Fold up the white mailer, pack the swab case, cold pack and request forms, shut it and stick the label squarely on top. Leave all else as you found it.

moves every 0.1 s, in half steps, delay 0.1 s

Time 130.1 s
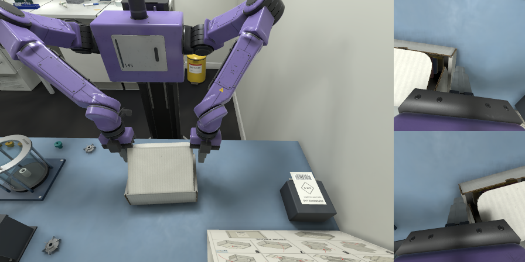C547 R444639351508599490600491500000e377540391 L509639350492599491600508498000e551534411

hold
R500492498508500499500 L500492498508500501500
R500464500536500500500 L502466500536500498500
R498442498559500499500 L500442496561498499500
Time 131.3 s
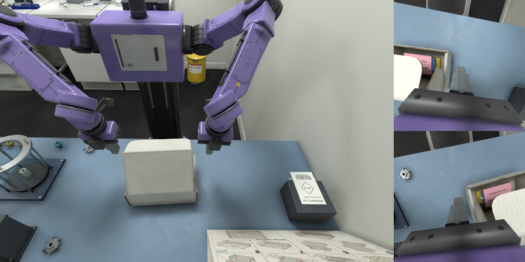C547 R437624350509598516600491498000e372542391 L515623350491598517600509500000e550534410

L498502498
hold
hold
L500500502
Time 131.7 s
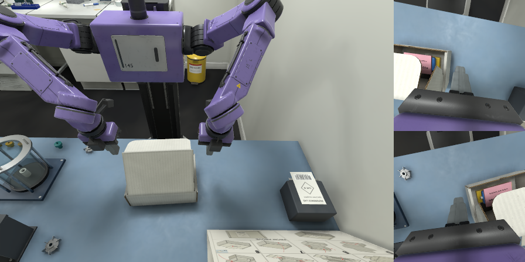C547 R437624350509598517600491498000e372542391 L515624349491598518600509500000e550534409

L500500502
hold
hold
hold
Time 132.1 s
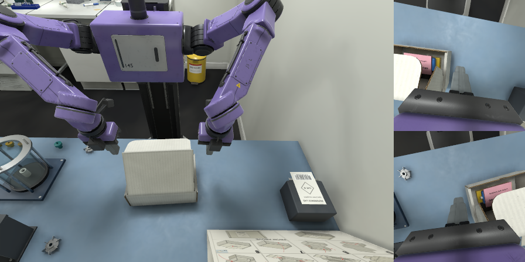C547 R437624349509598517600491498000e372542391 L515624349491598518600509500000e550534410

hold
hold
R500506454497500492500 L498462496500510502500
R501510409492498481500 L499424492500524504510e504488515
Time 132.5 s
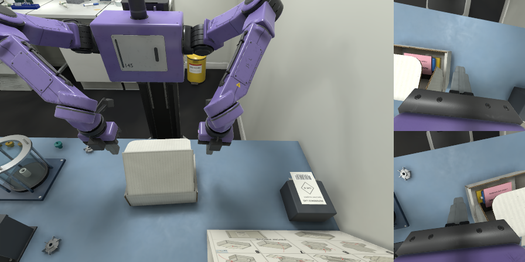C547 R437624350509598517600491498000e372542391 L515623350491598518600509500000e550534410

R499516371489498473500 L493396489499546508508e504488515
R501518359485496470500 L487400488501564512517
R505520356485496470500 L471414488500578514500
R515522359483496470500 L453430486500582516516
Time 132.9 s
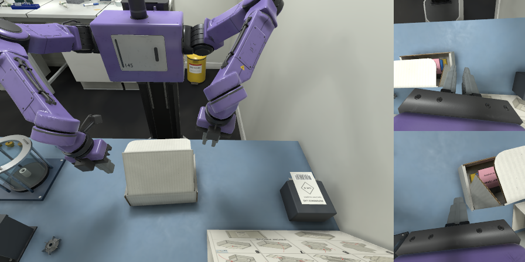C547 R437626330523597512597477500000e373550387 L514608348491598520596513475020e550532412

R543532380485496470500 L433450488500584516500
R573544408485498472500 L417468486502584516514
R601558450488498478500 L409482487502584514500e453518452
R613568483490500485500 L407488489500584516512
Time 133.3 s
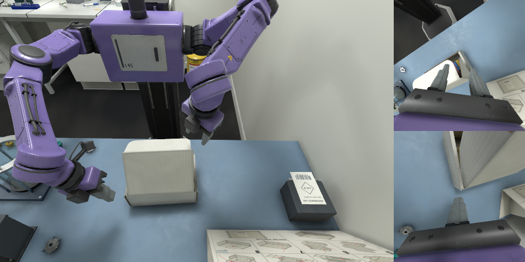C547 R445631311538592506592462504000e384565382 L503600346493597524572521434048e546532408

R607584513 L407490489500582516500
R589590529e546552504 L407492489500582516500
R557572527 L405498487500578516500
L405512483500568514500
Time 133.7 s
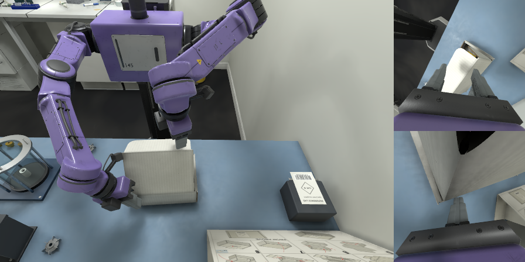C547 R461644313542591503591458506000e397576382 L488598344497596527532526409060e537536400

L422546475501546510500
L443580473496524503497e458550461
R504502500 L469598492474506499497
L486596516450500496500
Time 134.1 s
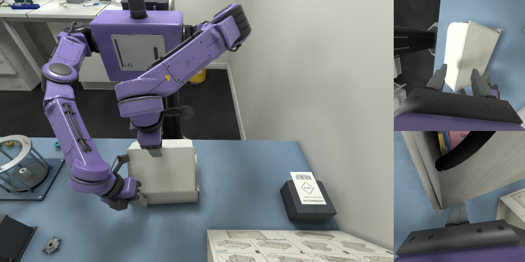C547 R463648314542591503590458506000e398578383 L475606340499596527506527404057e526541392

L497582540430498496500
L498566548426500497486e572464551
L496550534437502501500
L497536510454502500500
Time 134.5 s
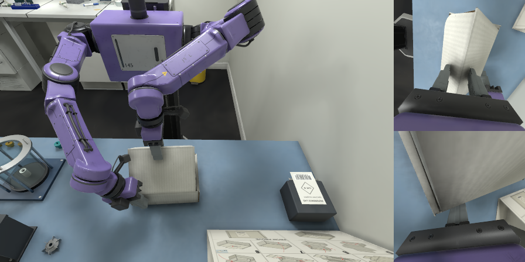C547 R463648314542591503590458506000e398579383 L474619345502600491507491401043e536539397

L498528496468500500500
L501524494476500499500
L500522502480500498500
L501520506482500498500
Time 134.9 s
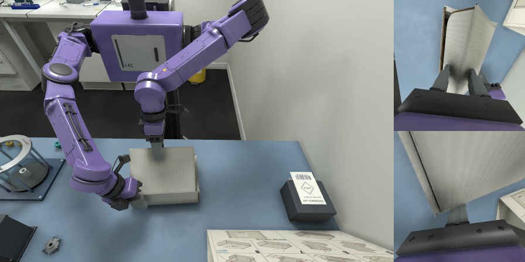C547 R463648314542591502590458506000e398578383 L474624346502596472506472404043e539537400

L501522508486500498500
L501524512
L500528514
L500530514508500501509
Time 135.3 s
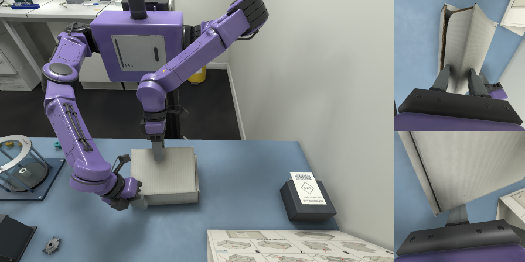C547 R463648314542591502590458506000e398578383 L474627347502593464505464407043e538535401

L501528512534498502500e500530480
L501524512562498503500e498550468
L499524512570500504500
R497494496 L497532512562502505500
